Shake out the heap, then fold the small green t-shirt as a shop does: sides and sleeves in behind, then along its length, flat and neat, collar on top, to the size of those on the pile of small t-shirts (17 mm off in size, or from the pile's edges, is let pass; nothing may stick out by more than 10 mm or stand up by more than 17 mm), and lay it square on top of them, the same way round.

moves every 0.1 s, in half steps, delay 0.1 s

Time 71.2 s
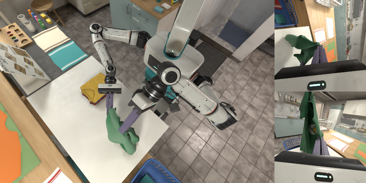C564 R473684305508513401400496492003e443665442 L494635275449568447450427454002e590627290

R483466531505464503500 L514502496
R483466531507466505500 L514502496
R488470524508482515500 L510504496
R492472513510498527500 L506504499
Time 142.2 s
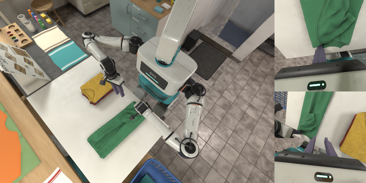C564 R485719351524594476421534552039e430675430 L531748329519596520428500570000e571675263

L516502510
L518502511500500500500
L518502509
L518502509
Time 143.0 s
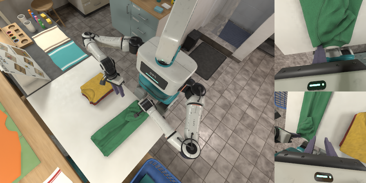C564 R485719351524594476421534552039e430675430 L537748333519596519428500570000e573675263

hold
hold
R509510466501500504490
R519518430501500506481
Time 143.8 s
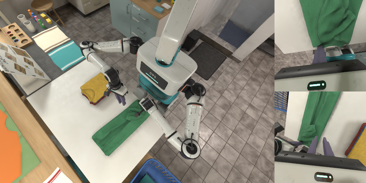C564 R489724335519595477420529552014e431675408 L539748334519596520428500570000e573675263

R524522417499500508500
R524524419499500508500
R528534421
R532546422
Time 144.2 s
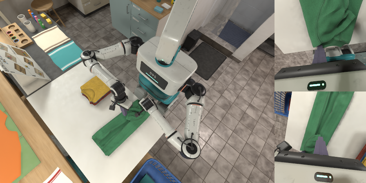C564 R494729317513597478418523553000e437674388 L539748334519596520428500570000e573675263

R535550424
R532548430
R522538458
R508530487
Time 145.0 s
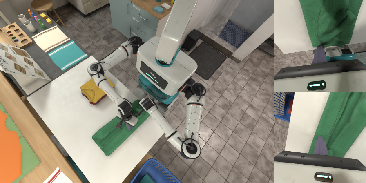C564 R503745298512597477418523553000e448682372 L539748334519596520428500570000e573675263

R500512500
hold
hold
L505502503
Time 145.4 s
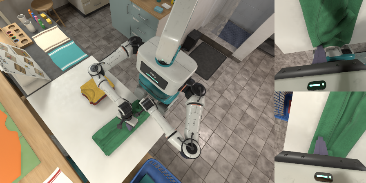C564 R503747298512597477418523552000e448683373 L539748334519596520428500570000e573675263

L507502505
L507502507
L509502507
L509502509
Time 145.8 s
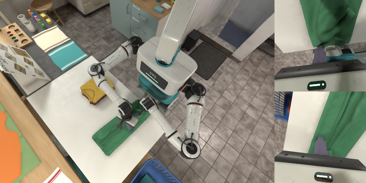C564 R503747298512597477418523552000e448683373 L540748335519596519428500570000e573675263

R500502500 L509502509
hold
hold
hold
R490478504 L505478503502500498500
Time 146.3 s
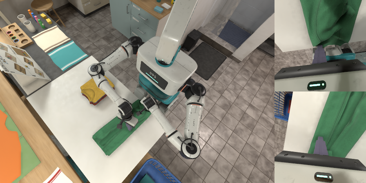C564 R503747298512597477418523552000e448683373 L541748336518596519428500570000e573675263

R481456509 L507454503
R480444511 L503444504502500498500
R480448511500498502510 L500446500502498498510
R469462507499488504507 L487460480500488500507
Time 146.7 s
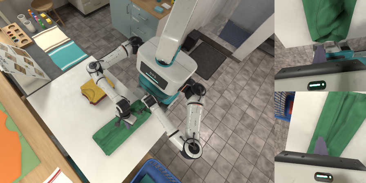C564 R500739300512597477418523552000e445680375 L542739337520596520428500570000e574671263

R458478503499476504509 L475474459496476501509
R451486500499472506500 L470478450496470501500
R449486500499472506509 L470480450496470501503
R452486501499470506500 L470480450494470501500
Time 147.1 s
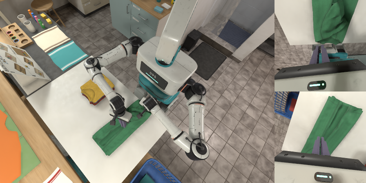C564 R491733301512597478410520540008e442676379 L537732329516596521418501558005e580667262

R452486501499470506504 L468480450494468501513
R449484500499472506500 L468480448494470503500
R451484500499472506504 L470480448494470503504e518482501
R452486501499470506500 L470480450494470503500
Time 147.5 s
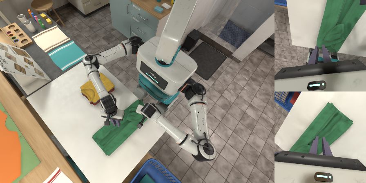C564 R480730301512597479403516518017e440674382 L530728318510597521407501537017e585665261

R452486501499470506505 L470480450494470501505
R449486500497472507500 L470480448494470501500
R451488500497472507503 L466482449494470503503
R462496492499470506500 L451496447494468501500
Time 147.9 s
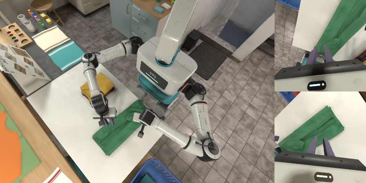C564 R469727301512597481401512496026e439673385 L524723307504598519401501514026e588662261

R473506480501470506503 L434510443496464501503
R474512476501470506500 L426518441496464501500
R474512478499472506503 L426518441496464501503
R476512477499472504500 L424518443496464501500
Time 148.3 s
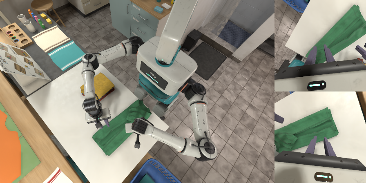C564 R462727298513598484404508473032e440673382 L510724294499599516401501488032e583662262

R476512477499470504503 L424518443496464501503
R474512478499470506500 L426518441496464501500e450498514
R474512476499470506503 L426518441496464503503
R474510476499472504500 L424516441496464503500
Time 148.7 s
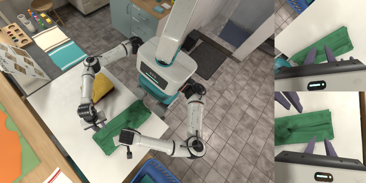C564 R457730293513598486412505452038e444673377 L494728281496599514408502461038e571663264

R476510477499472504503 L424518441496464501503
R474512478499470506500 L424518441496466501500
R476512477499472506500 L431518446496468501500
R486506486499484504500 L458512466496480503500
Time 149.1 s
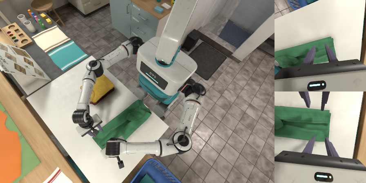C564 R451732288512599489425502434044e449673370 L478731268493599511422501438044e557665270

L484504488496492503500
R500498500500500500500
R500500500500500500500
hold
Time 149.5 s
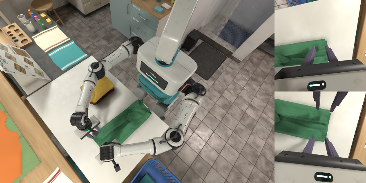C564 R449733286512599489430500428044e451673368 L472733264492599508428500431044e552666273

hold
R495520493499502496500 L489518494502500498500
R487538484501504494497 L480538487501500496497
R482546478501504494500 L475550486501500496500
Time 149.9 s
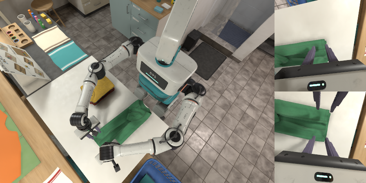C564 R449734286512599489430501429044e452674367 L471734263492599508428500431044e550667274

R483544480501504494500 L477544485501500496500
R490536489 L487534492
R497526496 L495528497
R500524498 L500524498
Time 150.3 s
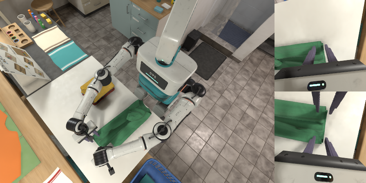C564 R446744282518598490428506430041e461677359 L467744261495599511428504431041e540673281

R500522498 L498522500
R500512498 L498514500
R498504500
hold
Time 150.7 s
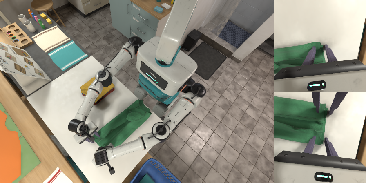C564 R446748282517598490428505430041e462679359 L467748261495599510428503431041e540675282

hold
R500502502500502500494 L502502502500500500494
R503502504500502500487 L505502503500500500487
R505504505 L505500503
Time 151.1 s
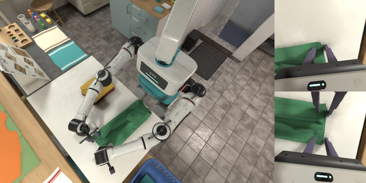C564 R446748282517598489428505431041e461679360 L467748261495599510428503431041e540675281

R505504505500500500480 L505500503500500500481
R505504505 L503502506
R505504505500500500490 L503502506500500500490
R505504505500498500490 L505502503500500500490
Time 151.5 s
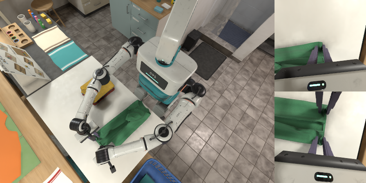C564 R447748283517598489428505431013e458680362 L468748262495599510428503431012e542675279

R503504506500500500496 L505502503500500500497
R505504505 L505502505
R505506505 L505502505500500500495
R505504505 L505502503
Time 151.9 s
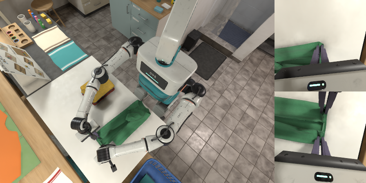C564 R448748284516598489428504431008e455680364 L469748263495599509428503431003e544674278

R505504505 L505504503
hold
L502502502
hold
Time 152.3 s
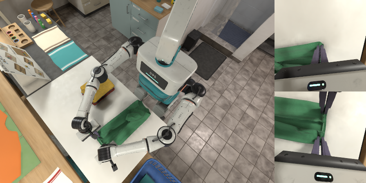C564 R449748285516598489428504431008e454681366 L470748264495599509428503431003e546674277

hold
hold
R503494504500500502500 L500492502500500502500
R505484505499500504500 L503482504499500504500
R503478506497498505500 L505474503499500504500
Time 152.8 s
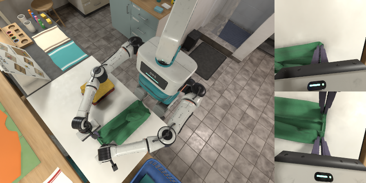C564 R449747285516598489428504431007e453680366 L470748264494599510428503431003e546674276

R503474506499500504495 L505470505499500504500
R510462511497500505500 L510460511497500507500
R517448518495500507500 L517450516495500507500
R521442521493500507500 L521442519493500507500
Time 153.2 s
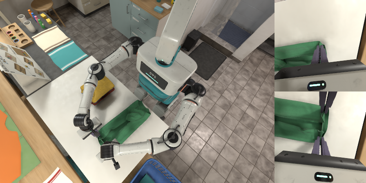C564 R450741287512598487428500431007e449678371 L472741265490599507428498431003e552669272

R523444521495500505500 L523444521495500505500
R526448524495500505500 L526448524495500505500
R531448528495500505500 L531450528495500505500
R533448531495500505500 L533448531495500505500
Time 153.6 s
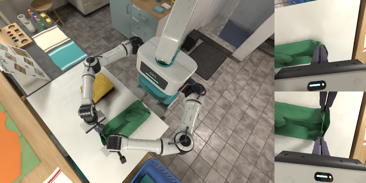C564 R455729292506598482428492431005e443672378 L477729270485599502428491431003e562662268

R533450531495500505500 L533450531495500505500
R536460535495500505500 L534458533495500505500
R538466537495498505500 L536466535495500505500
R538468537495498505500 L538468537495502505500
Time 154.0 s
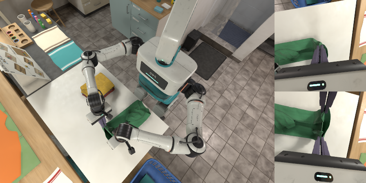C564 R463718299502597477428485432005e439667385 L484718277481598497429484431003e571656266

R536470533495500505500 L536470533495502505500
R521482521 L523484521496500503500
R507496507
R500502500500500500500
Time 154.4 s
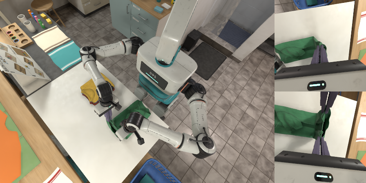C564 R470712306499596473429480432005e437664389 L491712284477597493429478433003e578652265

hold
hold
hold
R498500498
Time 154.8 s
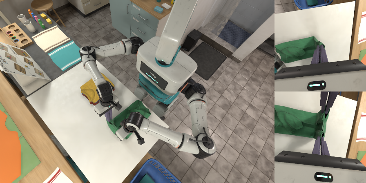C564 R470712306499596473429480432005e437664389 L491712284477597493429479432003e578652265

hold
hold
B498500500
B489500500
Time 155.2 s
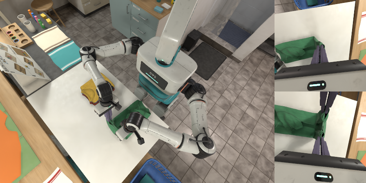C564 R470712306499596473429480432005e437664389 L491712284477597493429479432003e578652265

L500498500 B475500500
B460500500
L505496503498500502500 B451500500
L502498502 B450500500
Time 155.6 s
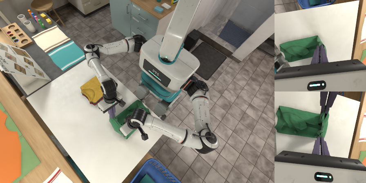C564 R477713312499596473429481432005e444664396 L498712291478597494429479432003e584652272

B456500500
B468500500
B484500500
hold
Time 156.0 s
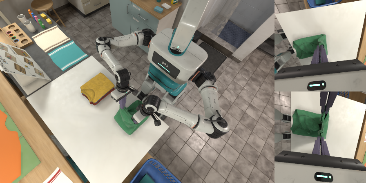C564 R491712327498596473429480432005e458664410 L512712305477597493429478433003e598652286

hold
hold
hold
hold
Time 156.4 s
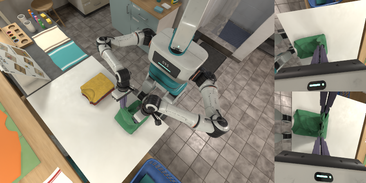C564 R491712327499596473429480432005e458664410 L512712305477597494429479432003e599653286

L500500500
hold
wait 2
R518512513496500503500 L518512513496504503500
R537524529495500507500 L535524527493508505500
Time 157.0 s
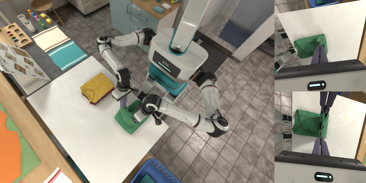C564 R491712327499596473429480432005e458664410 L512712305477597493429479433003e599652286

R544528534493500507500 L543528532491508505500
R543530532495500507500 L543530530493508505500
R537534531497500505500 L535534531494506503500
R533536529496500503500 L531536530496504503500
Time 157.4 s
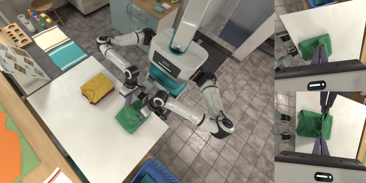C564 R500718334494595469430473433005e457666412 L521718312472595489427471438003e606654284

R529538530496500503500 L531538528496504503500
R531538528 L529538528496506503500
R526536524498500502500 L526536524496506501500
R521534521 L521534519496504501500
